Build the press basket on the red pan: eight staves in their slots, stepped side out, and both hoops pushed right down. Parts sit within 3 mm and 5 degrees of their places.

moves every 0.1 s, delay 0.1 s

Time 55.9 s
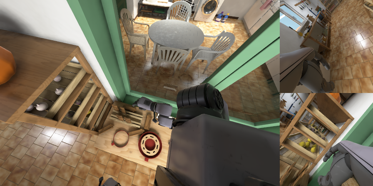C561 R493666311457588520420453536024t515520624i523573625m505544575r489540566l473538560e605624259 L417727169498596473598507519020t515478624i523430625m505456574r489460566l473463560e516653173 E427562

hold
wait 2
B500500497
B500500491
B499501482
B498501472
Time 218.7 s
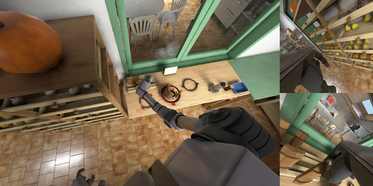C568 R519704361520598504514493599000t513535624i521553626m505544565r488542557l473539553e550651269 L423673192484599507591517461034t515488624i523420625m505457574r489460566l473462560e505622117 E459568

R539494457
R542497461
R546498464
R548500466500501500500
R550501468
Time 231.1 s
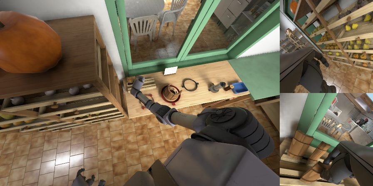C568 R496715366500600502516498599000t515533624i521553626m505544573r489540565l473538559e537646275 L423673192484598507591517461034t515488624i523420625m505457574r489460566l473462560e505622117 E459568

Rm500500497r500500497
R500497500i499482492m500500497r500500497l500500498
R500494500m500500497l500500498
R501488502m500500497r500500497l500500498
R503483506m500500497l500501498
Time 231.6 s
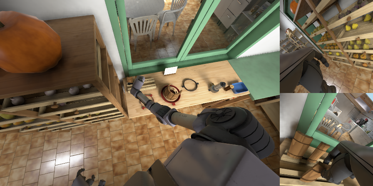C568 R496713366500600502516498599000t514535624i521554626m505544568r489540561l473538555e537646275 L423673192484598507591517461034t515488624i523420625m505457574r489460566l473462560e505622117 E459568

R512481514
R522481521m500500497r500501497l500501498
R536485524
R547489523499498500500
R554493517499495500500m500501498r500501499l500501498
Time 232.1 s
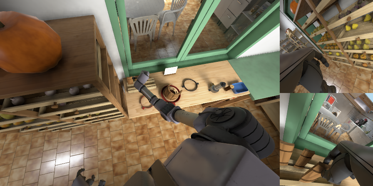C568 R508704375500600502516498599000t513535624i521554626m505544564r488541557l473539552e545647279 L423673192484598507591517461034t515488624i523420625m505457574r489460566l473462560e505622117 E459568

R558494512500491500500
R560497506500484500500
R560498503500477500500
R558497501500474500500t506518494r500501500
R558497499500472501500
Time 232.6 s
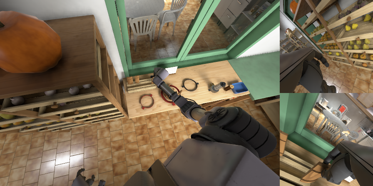C568 R540702380500600502486498599000t513535624i521554626m505545563r488542556l472540551e577646283 L423673192484599507591517461034t515487624i523420625m505457574r489460566l473462560e505622117 E459568

R558499496500472501500
R558500494500473501500
R553500492500475501500
R549500492499477500500
R546501491499479500500
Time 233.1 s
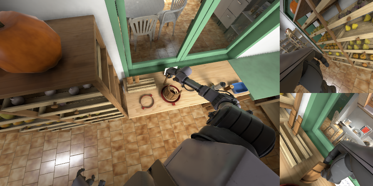C568 R570701377499600502440498580000t514535624i521554626m505545563r488543556l472540551e614625288 L423673192484599507591517461034t515488624i523420625m505457574r489460566l473462560e505622117 E459568

R542502490500481500500
R541502488499481500500
R541503484499479500500
R543503479499476500500
R541504473499475501500
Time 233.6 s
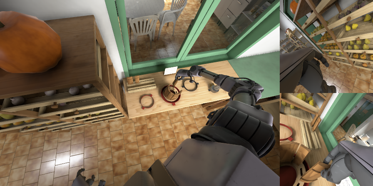C568 R593703370499600501414499550000t514536624i521554626m505545563r488543556l472540551e625605297 L423673192484598507591517461034t515488624i523420625m505457574r489460566l473462560e505622117 E459568

R532505469499476501500
R523506468499479501500
R513505475499486500500
R505504486499493500500
R502502494499497500500
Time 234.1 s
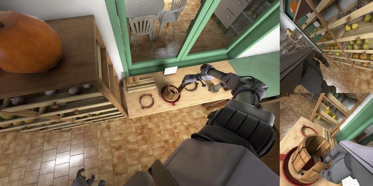C568 R606705356498600501401498517000t514535624i521554626m505545563r488543556l472540551e626602297 L423673192484598507591517461034t515488624i523420625m505457574r489460566l473462560e505622117 E459568

R501501498499499500500
hold
hold
hold
hold
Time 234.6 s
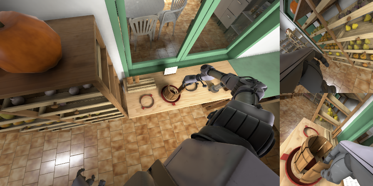C568 R607705355498600500401498515000t514535624i521554626m505545563r488543556l472540551e626602297 L423673192484598507591517461034t515488624i523420625m505457574r489460566l473462560e505622117 E459568

R498500499500501500500
R496501498500503501500t506518494i498481491
R496501498501503501500
R495501499501502501500
R495501499501502501500
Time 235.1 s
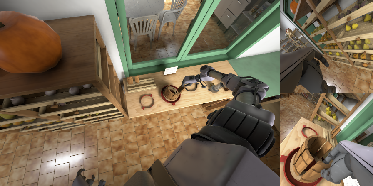C568 R605706354497600500402497519000t515535624i521554626m505545563r488543556l472540551e627601297 L423673192484598507591517461034t515488624i523420625m505457574r489460566l473462560e505622117 E459568

R495502499501502501500
R495502498
R494501498
R494501499
R496502500
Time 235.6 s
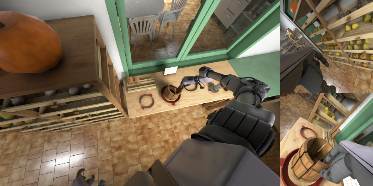C568 R602707354496600501402496521000t515535624i521554626m505545563r488543556l472540551e627601296 L423673192484598507591517461034t515488624i523420625m505457574r489460566l473462560e505622117 E459568

R498503500
R500503499
R500504500
R500505500
R500505500
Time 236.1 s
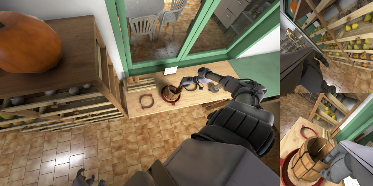C568 R601709354496600502402496521000t515535624i521554626m505545563r488543556l472540551e626604295 L423673192484598507591517461034t515488624i523420625m505457574r489460566l473462560e505622117 E459568

R500500500
hold
hold
hold
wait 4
R501500499500498500500
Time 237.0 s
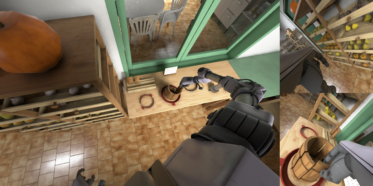C568 R601709354496600501402496521000t515535624i521554626m505545563r488543556l472540551e626604295 L423673192484598507591517461034t515488624i523420625m505457574r489460566l473462560e505622117 E459568

R501502499500497500500
R500504500500498500500
R499505500
R500505500
R500505500
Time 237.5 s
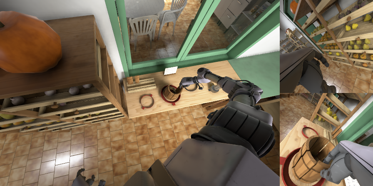C568 R601711353496600501402496518000t515535624i521554626m505545563r488543556l472540551e625607295 L423673192484598507591517461034t515488624i523420625m505457574r489460566l473462560e505622117 E459568

R500506500
R500505500
R500503500
R500502500
hold
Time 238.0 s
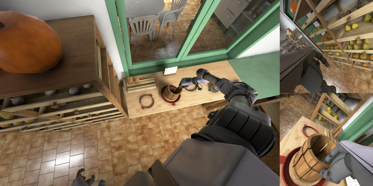C568 R601713353496600501402496518000t515535624i521554626m505545563r488543556l472540551e623610294 L423673192484598507591517461034t515488624i523420625m505457574r489460566l473462560e505622117 E459568

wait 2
Rt503510497i499490496
R501500500t500499500i500499500
R501499500i500501500
R500498500t500499500
R500497500i500501500
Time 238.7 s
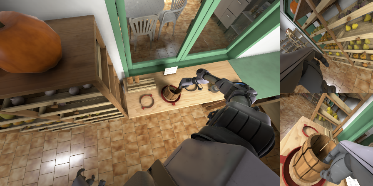C568 R601713353496600501402496518002t515533624i521555626m505545563r488543556l472540551e623610294 L423673192484598507591517461034t515488624i523420625m505457574r489460566l473462560e505622117 E459568

R500494500t500499500
R501486500t501495500i501505500m500500501
R501479502500502500500t501492500i501511499m500499505r500498504l500499504
R499477507499508500500t500491500i501512499m500498507r500499505l500499505
R494479512498515500500t500495500i501508500m500498508r500499505l500499505
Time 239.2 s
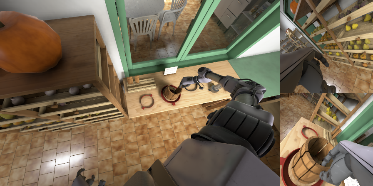C568 R602707354496600502402496519009t515529624i522561626m505544564r488543557l472540551e627602296 L423673192484598507591517461034t515488624i523420625m505457574r489460566l473462560e505622117 E459568

R483486515497523500500t500499500i500503500m500500506r500499505l500499505
R474493517496529500500m500501504r500499505
R474498513497525501500r500499504l500499503
R479499508499517501500m500500502
R484501505499513500500m500500501
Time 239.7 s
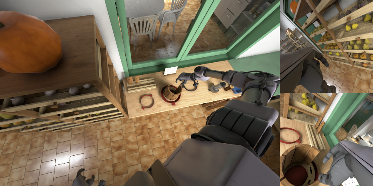C568 R592701361496600497418498557016t515525624i522568625m505544573r489541565l473538559e629592299 L423673192484598507591517461034t515488624i523420625m505457574r489460566l473462560e505622117 E459568

R483501505499512501500
R482501505500513501500
R483501505500513501500
R479502505499516501500
R475503506498520501500
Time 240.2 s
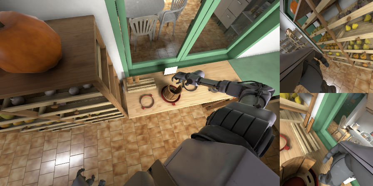C568 R583701363494600496433499575016t515525624i522568625m505543574r489540566l473538559e630602290 L423673192484598507591517461034t515488624i523420625m505457574r489460566l473462560e505622117 E459568

R471504507498522502500
R466504507498526502500
R458504507498532503500
R452504505499536504500
R450504502499537504500
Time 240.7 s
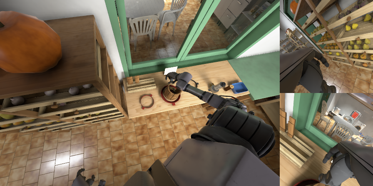C568 R565703367488599495474501597016t515525624i522568625m505543574r489540566l473538559e617627279 L423673192484598506591517461034t515488624i523420625m505457574r489460566l473462560e505622118 E459568

R452503498499536503500
R459501493499532503500
R468500491500525503500
R482500492500515501500
R491500495500508500500
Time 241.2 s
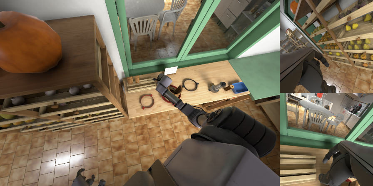C568 R541703365480598504534503594016t515525624i522568625m505543574r489540566l473538559e585648270 L423673192484598506591518461034t515488624i523420625m505457574r489460566l473462560e506622118 E459568

R497500498500503500500
hold
hold
B501500501
B506496510
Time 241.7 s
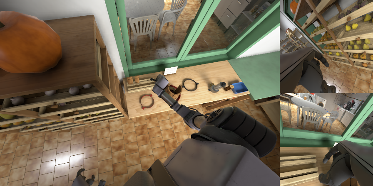C568 R539703364481598505541503591016t515525624i522568625m505543574r489540566l473538559e581649269 L423673192484598507591517461034t515488624i523420625m505457574r489460566l473462560e505622117 E459568

B515490527
B524484545
B530480556
B533478560
B531480555
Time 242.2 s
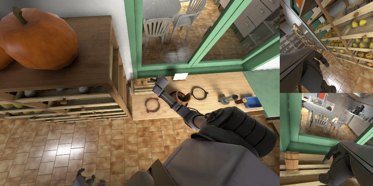C568 R539704366481598505540503591016t515525624i522568625m505543574r489540566l473538559e583649267 L424673193484598507591517462034t515488624i523420625m505457574r489460566l473462560e504622117 E459568

B525485544
B515491528
B506496511
hold
hold
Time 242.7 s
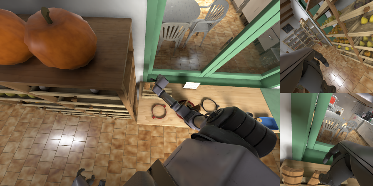C568 R541706360481598505541504591016t515525624i522568625m505543574r489540566l473538559e583651265 L426675188484598507591517461034t515488624i523420625m505457574r489460566l473462560e508624113 E459568

hold
hold
hold
R500502500
R500505500
R499510500
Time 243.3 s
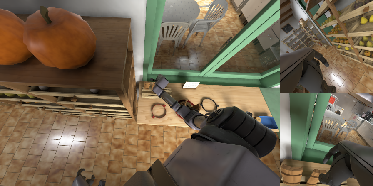C568 R537705360481598505542503591016t515525624i522568625m505543574r489540566l473538559e578650264 L418674191484598507590517460034t515488624i523420625m505457574r489460566l473462560e499623114 E459568

R499514499t500502500i500499500
R499516499500499501500t500501500
R499515500t500506499i499495499m500500499l500500499
R499514500t500501500i500499500m500500501l500500501
R499511500t500503500i500497500m500500501l500500501
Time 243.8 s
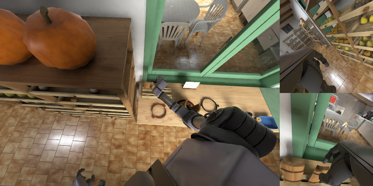C568 R537712360480598505541504591013t515527624i522567625m505543574r489540566l473538559e575651264 L418674191484598507590517460034t515488624i523420625m505457574r489460566l473462560e499623114 E459568

R500508500t500503501i500497501
R501505500t500504500
R500502500t500505500i500495500m500500499l500500499
Rt500505500i500494500
Rt500505500i500494500
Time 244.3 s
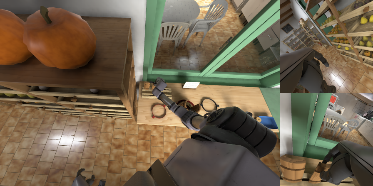C568 R537716360480598505542504591006t515532625i522562626m505543575r489540566l473538560e574651264 L418674190484598507590517460034t515488624i523420625m505457574r489460566l473462560e499623114 E459568

Rt500505500i500494500
Rt500502499
Rt501508497i500491496m500500499r500500499
Rt502515494i499485493m500500497r500500497l500500498
Rt503520492i499482491
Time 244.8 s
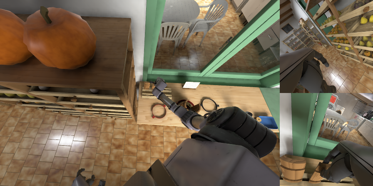C568 R537716360480598505542504591000t515535625i521556626m505543574r489540566l473538559e574651264 L418674191484598507590517460034t515488624i523420625m505457574r489460566l473462560e499623114 E459568

Rt503519493m500500497r500500497l500500497
R500499500m500500497r500500497
R500497500t504517494m500500497l500500498
R500494501m500500497r500500497l500500498
R502488502500499500500
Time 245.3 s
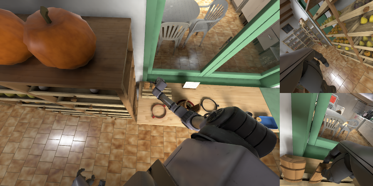C568 R537716360480598505542504591000t513537624i521555625m505544569r489540561l473538556e574651264 L418674190484598507590517460034t515488624i523420625m505457574r489460566l473462560e499623114 E459568

R505483504500497500500m500500497r500501497l500501498
R514481509500491500500
R525482514500483500500t505518493m500500497r500501498l500501498
R539486514500476500500
R549490510500470500500
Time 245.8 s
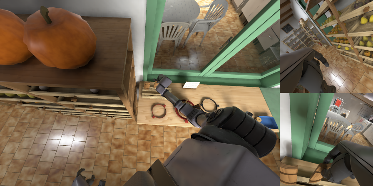C568 R543708364479598502528504596000t513537624i521555625m505544565r488541557l473539553e585647267 L418674191484598507590517460034t515487624i523420625m505457574r489460566l473462560e499623114 E459568

R555492503500468500500m500501499r500501499l500501499
R555493497500468500500
R548496493500473501500
R540497492499478501500
R536498491499479500500t506517494l500501499
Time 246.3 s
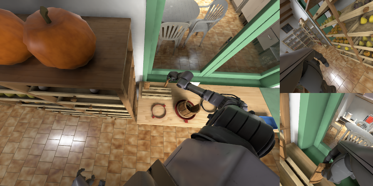C568 R570704364481598491474503596000t513537624i521555625m505545563r488543556l472540552e619621278 L418674191484599507590517460034t515488624i523420625m505457574r489460566l473462560e499623114 E459568

R531498492500482500500
R527499491500485500500
R523500491499487500500
R523500492499487500500
R525499491499485500500
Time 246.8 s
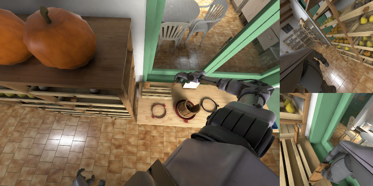C568 R586703359485598486444504583000t514537624i521555625m505545563r488543556l472541551e626600289 L418674190484599507590517460034t515488624i523420625m505457574r489460566l473462560e499623114 E459568

R530499487499481500500
R535499483499478500500
R540499479499475501500
R544500474499471501500
R546502469499468500500
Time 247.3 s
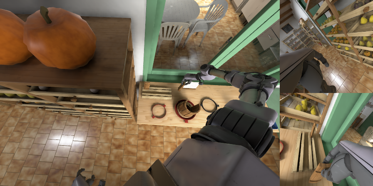C568 R604703351492598482418504558000t514537624i521555625m505545563r488543556l472541551e626596293 L418674191484598507590517460034t515488624i523420625m505457574r489460566l473462560e499623114 E459568

R547503464499467500500
R542504459498467500500t507518493
R537506455498467500500
R528507453498469500500
R517507455498472499500
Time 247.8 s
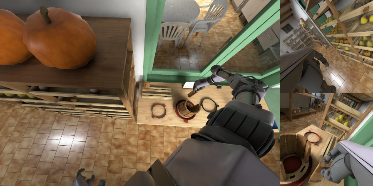C568 R628704332503598481400503501000t515537624i521555625m505545563r488543556l472541551e623603291 L418674191484598507590517460034t515488624i523420625m505457574r489460566l473462560e499623114 E459568

R508506463499477499500
R502504474499484500500
R499502487499492500500t504518494
hold
hold
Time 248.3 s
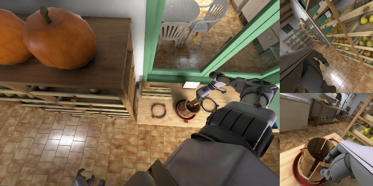C568 R632707315510598482406504466000t516537624i521556625m505545563r488543556l472541551e628599287 L418674191484598507590517460034t515488624i523420625m505457574r489460566l473462560e499623114 E459568

hold
hold
hold
R500500499
hold
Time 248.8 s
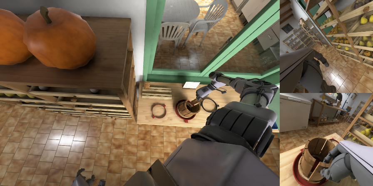C568 R632707315511598482406504466000t515537624i521556625m505545563r488543556l472541551e628600287 L418674191484598507590517460034t515488624i523420625m505457574r489460566l473462560e499623114 E459568

hold
hold
R499500499
R498501498500501501500
R497502497501501501500
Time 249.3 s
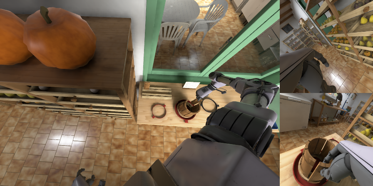C568 R632707315510598482406504466000t515537624i521556625m505545563r488543556l472541551e628599287 L418674191484598507590517460034t515488624i523420625m505457574r489460566l473462560e499623114 E459568

R496502496
R496501497500500501500
R496501496500500501500
R496502496
R496502497
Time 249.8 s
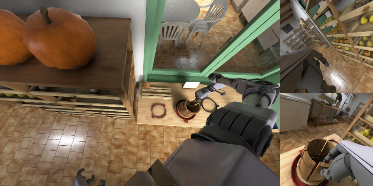C568 R630708313509598483406503466000t515537624i521556625m505545563r488543556l472541551e629598286 L418674191484598507590517460034t515488624i523420625m505457574r489460566l473462560e499623114 E459568

R496502497
R498502498
R499503499
R499504500
R500504500
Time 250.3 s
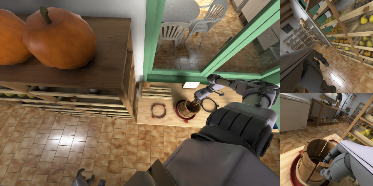C568 R628710312509598483406502466000t515537624i521556625m505545563r488543556l472541551e629599286 L418674191484598507590517460034t515488624i523420625m505457574r489460566l473462560e499623114 E459568

R501505500
R500506500
R499500499
R499499499
hold
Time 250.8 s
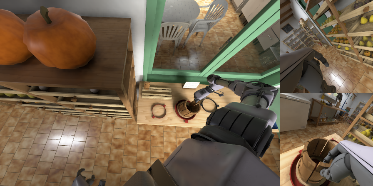C568 R628710312509598483406503466000t515536624i521555625m505545563r488543556l472541551e628601285 L418674190484598507590517460034t515488624i523420625m505457574r489460566l473462560e499623114 E459568

Rt504519493
R500499500
hold
hold
R500501499
R500502499501498500500
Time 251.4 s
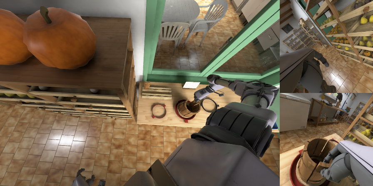C568 R629710312509598483406503466000t515536624i521555625m505545563r488543556l472541551e628600285 L418674191484598507590517460034t515488624i523420625m505457574r489460566l473462560e499623114 E459568

R500503500
R500504500
R500505500
R500506501
R500506500
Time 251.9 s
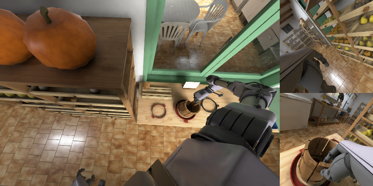C568 R629712311509598484406503465000t515536624i521555625m505545563r488543556l472541551e628603284 L418674190484598507590517460034t515488624i523420625m505457574r489460566l473462560e499623114 E459568

R500505500
R500504500
R500503500
hold
hold
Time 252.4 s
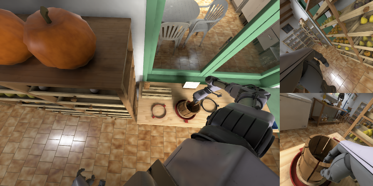C568 R629715311509598484406503465000t515536624i521555625m505545563r488543556l472541551e626607283 L418674191484598507590517460034t515488624i523420625m505457574r489460566l473462560e499623114 E459568

hold
Rt502510497i499492497
R500499500t501500500i500499500
Rt500499500i500501500
R500498501
R500496501t500500499i500500499
R500493500t500499500i500501500
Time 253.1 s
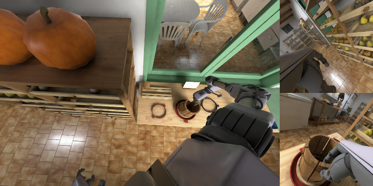C568 R629715312509598484406503465002t515534625i521557626m505545563r488543556l472541551e626606283 L418674190484598507590517460034t515488624i523420625m505457574r489460566l473462560e499623114 E459568

R499486501t500495500i500505500m500500501
R497480503499501498500t500491500i501510500m500499505r500498505l500499504
R488477508496504495500m500498507r500499505
R475478512493509491500m500499507r500499505l500499504
R461483518490514485500m500500506r500499505l500499504
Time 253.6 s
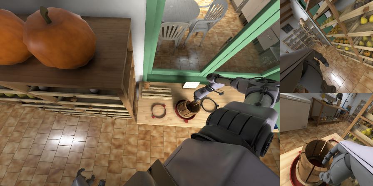C568 R626706313513597481406506467013t515527624i522566625m505543568r488541560l472540554e629594289 L418674190484599507590517460034t515488624i523420625m505457574r489460566l473462560e499623114 E459568

R451489522488518480500r500499505l500499504
R444494525490521478500l500499504
R443497526494524477500m500500501r500500502l500499502
R442498527498526476500l500499501
R443499526501527477500
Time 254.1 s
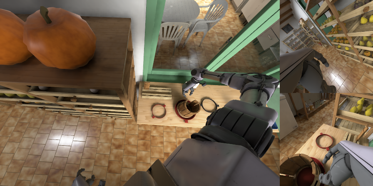C568 R601700325535583456407537497015t515525624i522567625m505543573r489540566l473538559e626598292 L418674190484598507590517460034t515488624i523420625m505457574r489460566l473462560e499623114 E459568

R444500525505529479500
R445501524508530481500
R448501522511530483500
R449501521514531486500
R453501519516530490500
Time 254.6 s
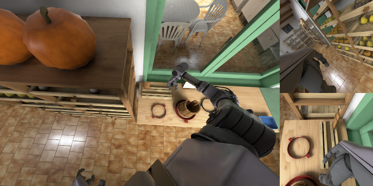C568 R571699338536574444439565546015t515525624i522567625m505543574r489540566l473538559e607627287 L418674191484598507590517460034t515488624i523420625m505457574r489460566l473462560e499623114 E459568

R455501518517530492500
R455502517518531495500
R457503516519530499500
R459503515520530502500
R461504513520529504500
